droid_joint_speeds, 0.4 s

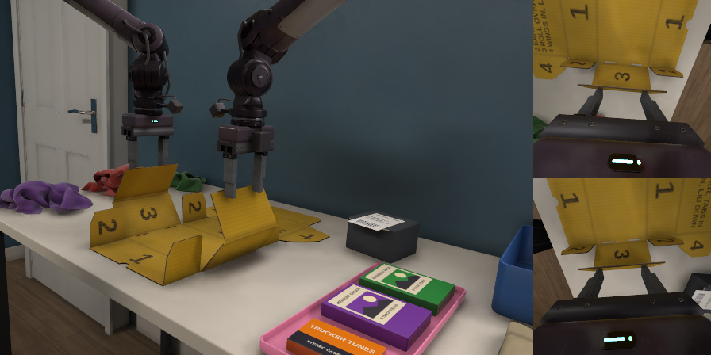R joints 70 24 -106 96 -68 -21 70, 382 -65 156, 0 0 -100, 100 1 0, 68. L joints 72 53 -109 106 -60 -20 49, 380 236 156, 0 0 -100, -100 0 0, 68. Torso joints 946. Base. Camera -201 -568 330, 78 60 -19, 62 -78 6

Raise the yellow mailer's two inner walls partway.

[-0.01, -0.03, 0.00, -0.01, -0.01, -0.01, 0.02, 0.38, 0.00, -0.02, 0.00, 0.00, -0.01, -0.01, 0.03, 0.38, 0.002, 0.000, 0.000, 0.000]
